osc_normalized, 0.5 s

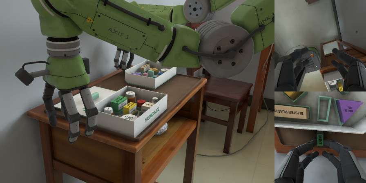R 679 -257 39, 17 2 -98, -11 99 0, 13, tips 18 -14 147, 18 15 147, -18 12 145, -18 -12 146. L 390 402 130, 0 0 -100, 94 -34 0, 64, tips 18 40 147, 18 -40 147, -18 -40 146, -18 40 146. Base. Camera 30 767 405, 45 -81 -37, -87 -49 2

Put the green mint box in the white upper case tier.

[-0.006, -0.002, 0.266, 0.000, 0.000, 0.000, 1.00, 0.000, 0.054, -0.024, 0.000, -0.075, -0.038, 0.000, -0.073, -0.034, 0.000, 0.076, -0.034, 0.000, 0.000, 0.000, 0.000, 0.000, 0.000, -0.01, 0.000, 0.000, 0.000, 0.000, 0.000, 0.000, 0.000, 0.000, 0.000, 0.000, 0.000, 0.000, 0.000, 0.000, 0.000]
